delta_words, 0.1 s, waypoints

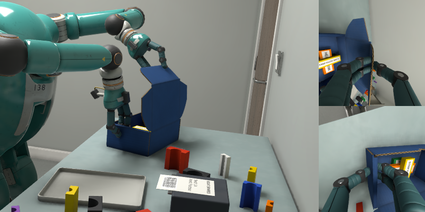R -89 335 1157, 18 96 20, 40 -26 88, 3, tips 0 -10 143, 12 10 146, -12 10 145. L 23 143 1293, 75 51 -43, 47 -86 -21, 0, tips 0 7 143, 12 -7 145, -12 -7 145. Base. Camera 393, 2 21 98, 100 -9 0

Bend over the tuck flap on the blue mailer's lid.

R up 1 tipaway 0 close 3t500524486i500478489m500479490 L left 2 down 14 away 1 tipnear 2 tipright 4t500475485i500519491m500520490 B500500500
